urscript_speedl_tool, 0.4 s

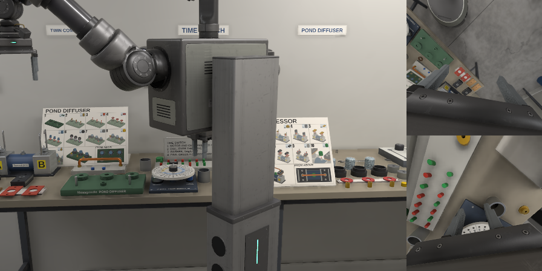R -16 486 1682, 0 100 0, 76 0 -66, 44. L -584 107 1229, 0 100 0, -76 0 -64, 110. Base. Camera 587, 0 23 97, 100 0 0

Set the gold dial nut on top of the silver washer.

speedl(in_tool([0.224, 0.023, 0.049, 0.00, -0.01, -0.66]), a=5) # right
rq_move(152) # right
speedl(in_tool([0.000, 0.000, 0.000, 0.00, 0.00, 0.00]), a=5) # left
rq_move(0) # left
set_base([0.000, 0.000, 0.000])
